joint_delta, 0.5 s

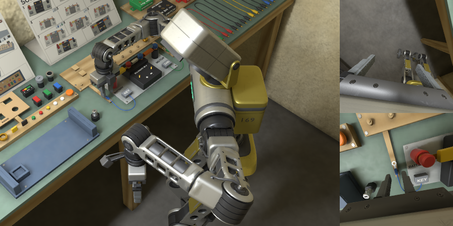R joints 60 53 -62 109 -104 99 97, 416 -235 909, -1 2 -100, -72 -69 0, 29. L joints 1 115 23 126 -56 93 -138, 293 312 1115, 0 0 -100, 0 -100 0, 110. Torso joints 413. Base. Camera 277 1031 2279, -6 -64 -76, -100 5 4

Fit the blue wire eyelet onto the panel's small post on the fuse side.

R473498486489473468487490
